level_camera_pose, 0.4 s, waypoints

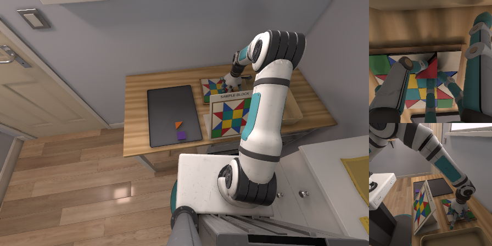R 292 776 641, 0 100 0, -80 0 -60, 27, tips 0 -22 147, 105 -34 136, 13 18 147, -12 17 147, -105 -34 136. Base. Camera 818, 0 89 46, 100 0 0
R573694410500600500420500440027t500500500i500500500m500500500r500500500l500500500 B500500500

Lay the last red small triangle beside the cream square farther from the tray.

R573694410500600500421500439023t500502500i504499496m498498500r501498500l495499496
